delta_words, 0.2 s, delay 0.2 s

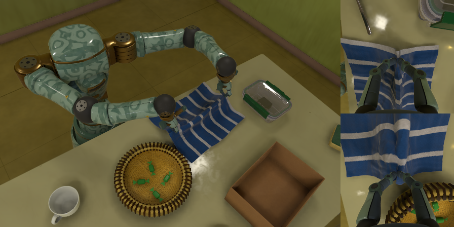R 42 837 544, 20 97 13, 65 -3 -76, 0, tips 0 -6 98, 0 4 99. L 240 835 710, 17 98 12, 65 -2 -76, 0, tips 0 5 98, 0 -5 98. Camera 902, 3 81 59, 100 -4 0

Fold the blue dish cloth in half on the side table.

R right 12 up 70 near 24 tipnear 9 cw 3 tipright 10t500521487i500471480 L right 22 up 69 near 35 tipnear 6 cw 4 tipright 7t500481489i500526483
